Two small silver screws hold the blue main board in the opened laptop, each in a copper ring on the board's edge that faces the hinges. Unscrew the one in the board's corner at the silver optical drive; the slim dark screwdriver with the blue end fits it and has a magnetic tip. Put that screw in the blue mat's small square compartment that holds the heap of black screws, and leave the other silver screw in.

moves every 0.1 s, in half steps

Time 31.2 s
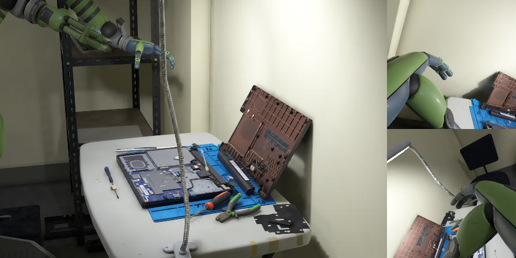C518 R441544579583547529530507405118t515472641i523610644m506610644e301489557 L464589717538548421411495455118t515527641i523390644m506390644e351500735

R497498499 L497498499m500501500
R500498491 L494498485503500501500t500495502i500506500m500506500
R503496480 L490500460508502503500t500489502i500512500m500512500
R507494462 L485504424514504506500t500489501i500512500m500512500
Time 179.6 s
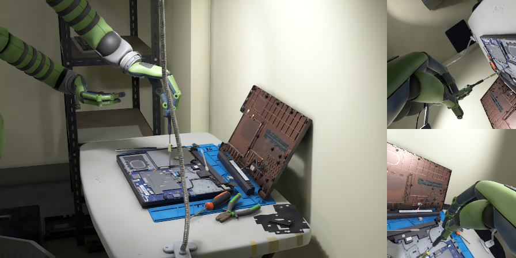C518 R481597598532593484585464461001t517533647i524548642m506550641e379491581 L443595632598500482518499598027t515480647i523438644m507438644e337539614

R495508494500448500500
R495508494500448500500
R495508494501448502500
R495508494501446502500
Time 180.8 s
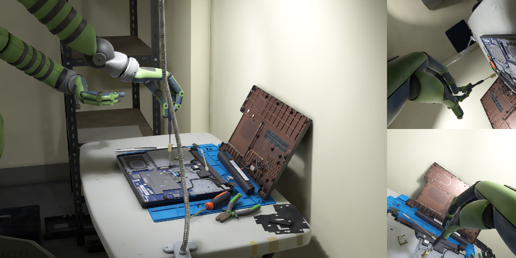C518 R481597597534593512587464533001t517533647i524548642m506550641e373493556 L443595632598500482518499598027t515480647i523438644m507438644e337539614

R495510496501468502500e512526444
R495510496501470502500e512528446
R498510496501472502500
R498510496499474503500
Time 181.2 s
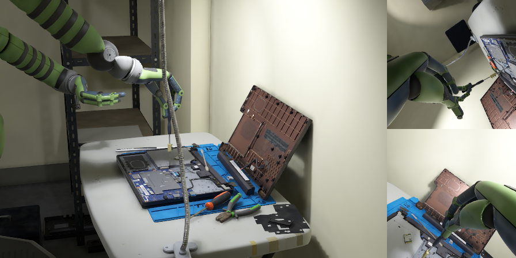C518 R481597597531593518581464546001t517533647i524548642m506550641e374496547 L443595632598500482518499598027t515480647i523438644m507438644e337539614

R500510496498474501500
R500508496500474500500
R500508496500474500500
R500508496501474502500
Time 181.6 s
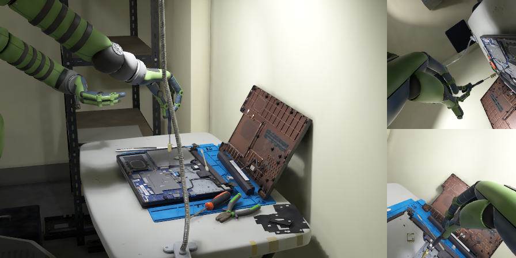C518 R481597597529593522574464557001t517533647i524548642m506550641e375501540 L443595632598500482518499598027t515480647i523438644m507438644e337539614

R500508496499472503500
R501508497499464503500
R500508496498456501500
R500510496500450500500
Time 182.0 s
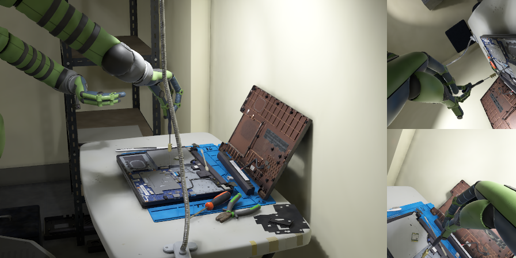C518 R482597597524593527561464571001t517533647i524548642m506550641e378502540 L443595632598500482518499598027t515480647i523438644m507438644e337539614

R500510496498452501500
R498510496499466503500
hold
hold
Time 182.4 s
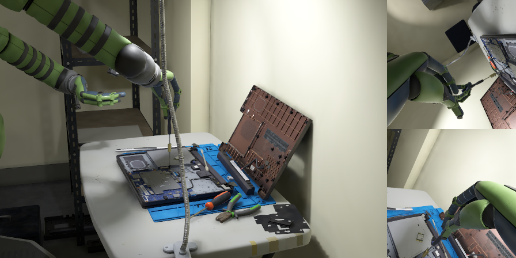C518 R481597596518593531548464580001t517533647i524548642m506550641e383505540 L443595632598500482518499598027t515480647i523438644m507438644e337539614

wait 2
R498504501
R498500501
R498494501
R496490502500504500500
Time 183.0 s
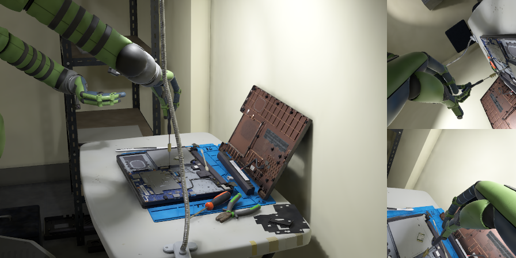C518 R481597596518594531547465581001t517533647i524548642m506550641e383505540 L443595632598500482518499598027t515480647i523438644m507438644e337539614

R495488503499522498500
R494488505499544498500
R492488506499562498500e449472497
R492492506500558500500
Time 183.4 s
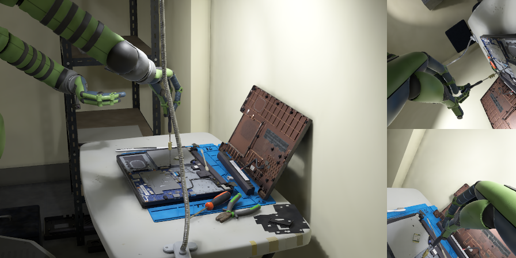C518 R482595597524593527561464570001t517533647i524548642m506550641e378502541 L443595632598500482518499598027t515480647i523438644m507438644e337539614

R492498502500546500500
R492498502500532500500
R495500503500526500500e489496497
R494500505498522501500
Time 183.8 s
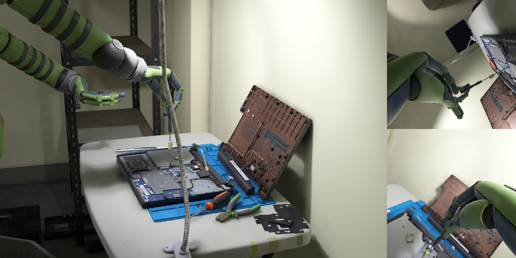C518 R481595597529593521575464555001t517533647i524548642m506550641e374501539 L443595632598500482518499598027t515480647i523438644m507438644e337539614

R494500505498522501500
R494500505498522501500
R496498505500522500500
R496496502500522500500
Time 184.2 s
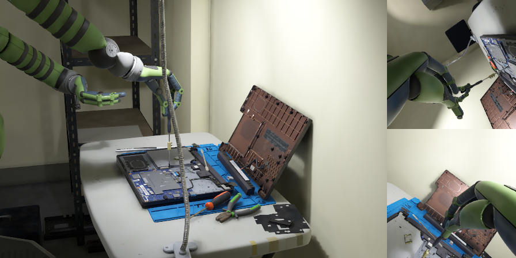C518 R481596597531594518581465547001t517533647i524548642m506550641e373497546 L443595632598500482518499598027t515480647i523438644m507438644e337539614

R498496501500522500500
R498494501499524498500
R497496504499526498500e494482541
R497494504499530498500
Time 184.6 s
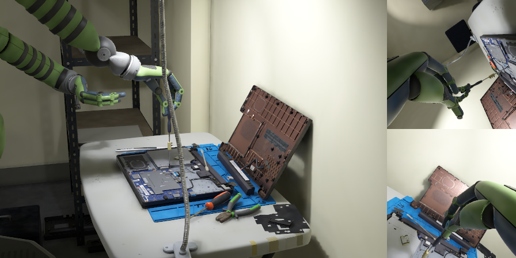C518 R481595597533593513587464535001t517533647i524548642m506550641e372493553 L443595632598500482518499598027t515480647i523438644m507438644e337539614

R496496502500534500500
R497498504500536500500
R496498505500536500500
R497498504498536501500
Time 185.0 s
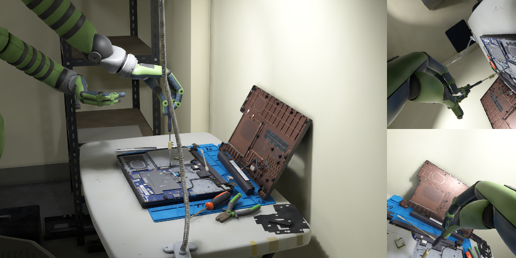C518 R481595598535593508592464518001t517533647i524548642m506550641e371491560 L443595632598500482518499598027t515480647i523438644m507438644e337539614

R497498504498536501500
R497498506498546501500e509494543
R497498508499556498500
R497498508498566501500
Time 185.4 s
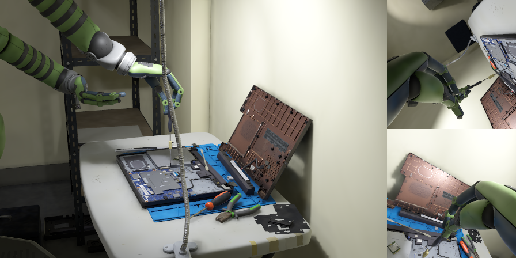C518 R481595598536593499593464497001t517533647i524548642m506550641e372490567 L443595632598500482518499598027t515480647i523438644m507438644e337539614

R497498508498576501500
R500498509498592501500
R502498512498604501500e567526607
R503500514498616501500
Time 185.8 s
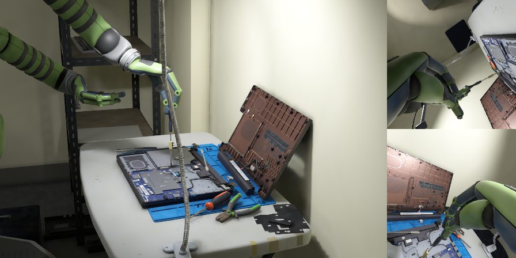C518 R482595598531593483582464455001t517533647i524548642m506550641e379491580 L443595632598500482518499598027t515480647i523438644m507438644e337539614

R503500514498620501500
R505500513498622501500
R506500512500622500500
R507500510500624500500e600604606
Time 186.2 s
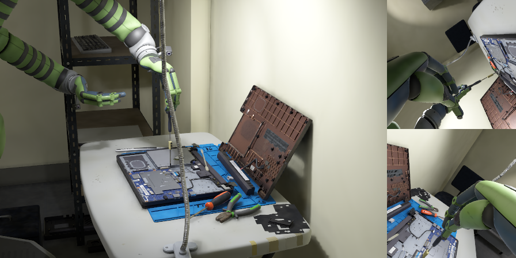C518 R482595598514593467538465414001t517533647i524548642m506550641e392501598 L443595632598500482518499598027t515480647i523438644m507438644e337539614

R508500507500610500500e590604586
R505500509498574501500
hold
R499498503500514500500
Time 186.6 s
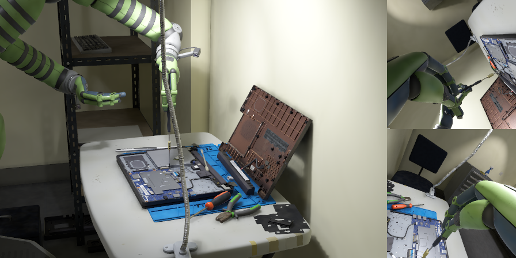C518 R482595599498594465495465407001t517533647i524548642m506550641e403513609 L443595632598500482518499598027t515480647i523438644m507438644e337539614

hold
hold
R500502500
R500506500
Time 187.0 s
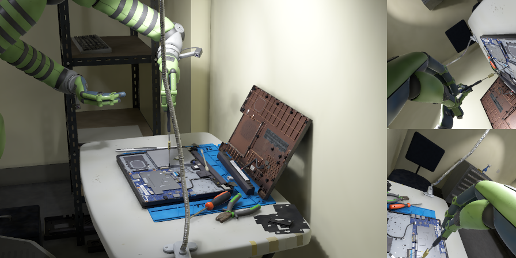C518 R482595599496594465492465407001t517533647i524548642m506550641e404514609 L443595632598500482518499598027t515480647i523438644m507438644e337539614

R500508500
R498508501
R498508501
R498508501
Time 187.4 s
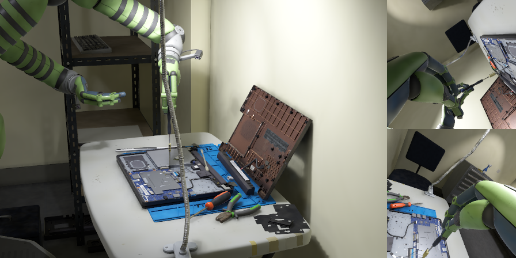C518 R482597599496594465492465407001t517533647i524548642m506550641e405515610 L443595632598500482518499598027t515480647i523438644m507438644e337539614

R498508501
R496510502500498500500
R496510502500484500500
R494510501501468502500
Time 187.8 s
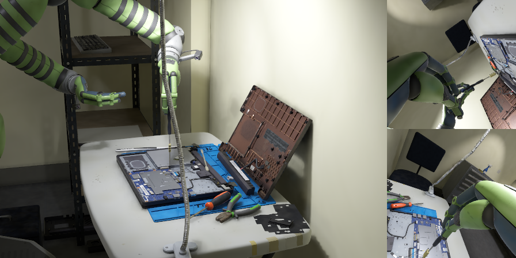C518 R483597599497593465494465407001t517533647i524548642m506550641e404514610 L443595632598500482518499598027t515480647i523438644m507438644e337539614

R491510500501456502500
R489510501501450502500
R489510501500448500500
R491510500500448500500
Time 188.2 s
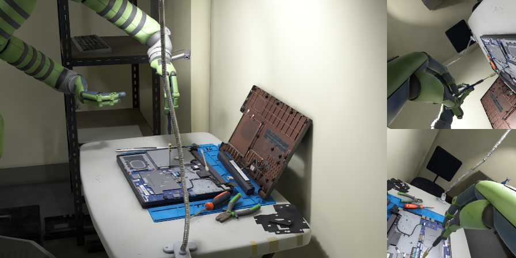C518 R482597599506593465517465408001t517533647i524548642m506550641e399507606 L443595632598500482518499598027t515480647i523438644m507438644e337539614

R491510500500448500500
R490510498500448500500
R490510498501448502500
R489510497501448502500
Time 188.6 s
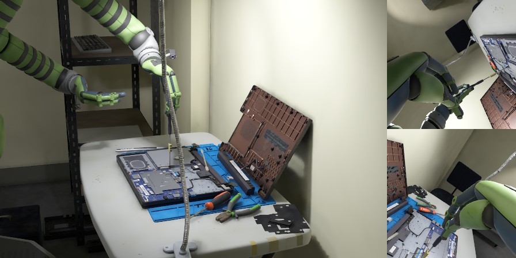C518 R482597599516593468541464416001t517533647i524548642m506550641e392501600 L443595632598500482518499598027t515480647i523438644m507438644e337539614

R489510497501448502500
R491510496500446500500
R491510496500446500500
R491510496500448500500
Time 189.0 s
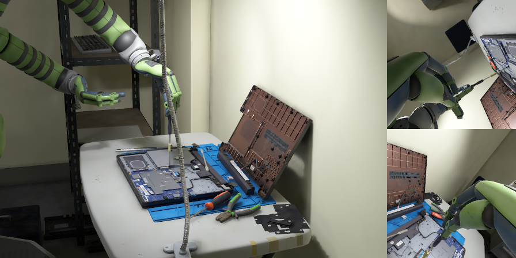C518 R482597599524593473564464432001t517533647i524548642m506550641e386495592 L443595632598500482518499598027t515480647i523438644m507438644e337539614

R491510496501448502500
R491510496501448502500
R492510493501448502500
R493510495500448500500
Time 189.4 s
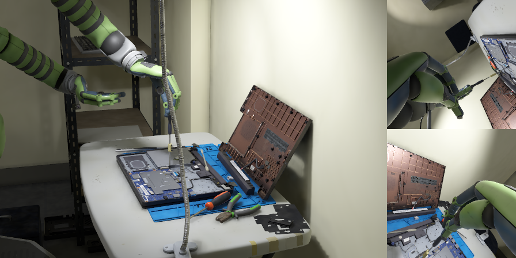C518 R481597598530593481580464452001t517533647i524548642m506550641e381492583 L443595632598500482518499598027t515480647i523438644m507438644e337539614

R493510495500448500500
R493510495500448500500
R493510495501446502500
R495510494501446502500
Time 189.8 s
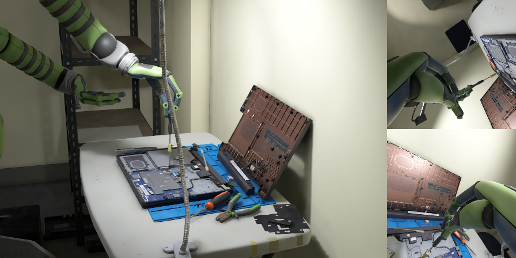C518 R481597598535593489589464473001t517533646i524548642m506550641e376490575 L443595632598500482518499598027t515480647i523438644m507438644e337539614

R495510494499446503500
R495510494498448501500
R493510495498448501500
R495510494501448502500
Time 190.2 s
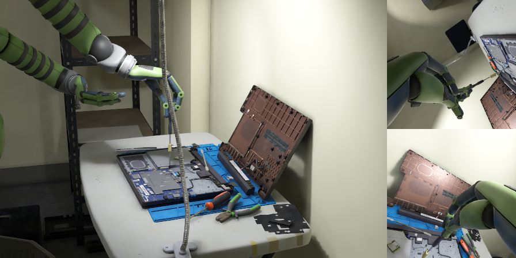C518 R481597598536593500593464503001t517533646i524548642m506550641e373490566 L443595632598500482518499598027t515480647i523438644m507438644e337539614

R495510494501450502500
R495510494501454502500
R495510496499458503500
R495510496499462503500
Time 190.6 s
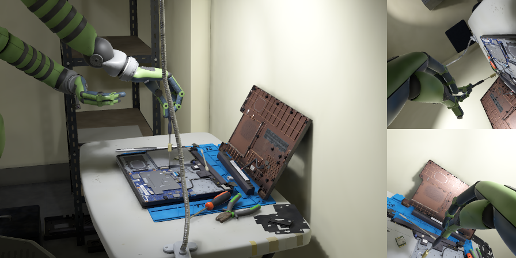C518 R481597598535593510589464526001t517533646i524548642m506550641e373492558 L443595632598500482518499598027t515480647i523438644m507438644e337539614

R497510495498466501500
R495510496500468500500e512524449
R496510497500470500500
R496510497501472502500
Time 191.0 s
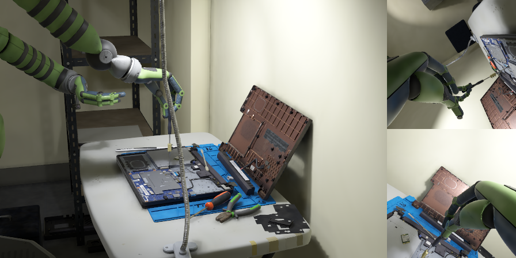C518 R481597597533593515583464542001t517533646i524548642m506550641e373495549 L443595632598500482518499598027t515480647i523438644m507438644e337539614

R498510496501474502500
R500510496501476502500
R500508496500476500500
R500508496498474501500
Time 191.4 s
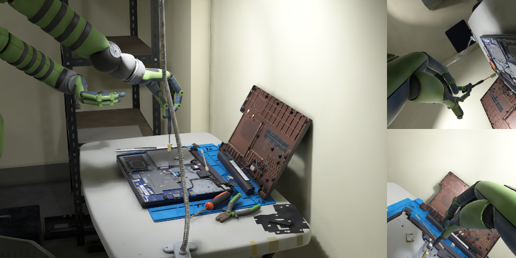C518 R481597597530593520577464553001t517533646i524548642m506550641e375500541 L443595632598500482518499598027t515480647i523438644m507438644e337539614

R500508496498474501500
R500510496498472501500
R500510496500466500500
R500510496500458500500
